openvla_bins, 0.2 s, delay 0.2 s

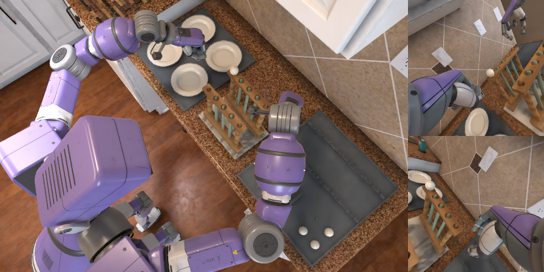R 239 -69 874, 5 33 94, 49 -83 26, 33, tips 15 23 124, 24 71 126, 6 71 125, -10 40 66. L -16 -279 968, 25 28 93, -95 28 17, 0, tips 35 -65 102, 21 -42 63, 6 -40 64, -10 -38 59. Base. Camera 1118, -5 -33 -94

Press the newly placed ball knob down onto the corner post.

145 160 136 129 130 133 100 128 128 128 128 128 128 128 128 128 128 128 128 140 133 127 128 129 128 0 128 128 128 128 128 128 128 128 128 128 128 128 128 128 128
